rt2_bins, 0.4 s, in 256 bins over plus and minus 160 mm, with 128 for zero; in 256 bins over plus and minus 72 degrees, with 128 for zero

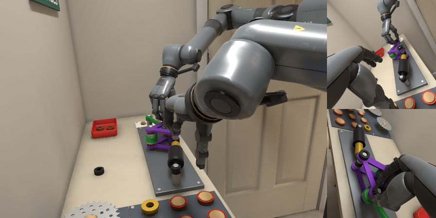R 514 -211 108, -4 -2 -100, 66 75 -4, 21, tips 17 26 124, 25 64 124, 6 63 124, -14 43 56. L 516 149 183, 8 -32 -94, -25 91 -33, 96, tips 17 13 122, 29 -106 123, 6 -108 124, -13 -40 67. Base. Camera 602 582 395, -10 -95 -31, -99 12 -5

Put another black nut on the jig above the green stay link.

0 128 128 128 128 128 68 240 128 128 128 128 128 128 128 128 128 128 128 128 128 128 128 128 128 128 0 128 128 128 128 128 128 128 128 128 128 128 128 128 128 128
